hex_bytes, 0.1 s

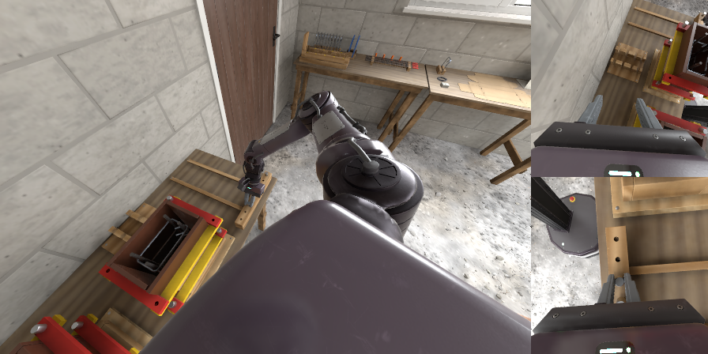R -76 747 403, -16 93 -34, -91 -1 42, 17. L -673 394 5, 8 87 49, 99 0 -17, 60. Base. Camera 809, 0 80 60, 100 0 0

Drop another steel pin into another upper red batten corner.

83E80777A800800800FFF800800800800800800736800800800
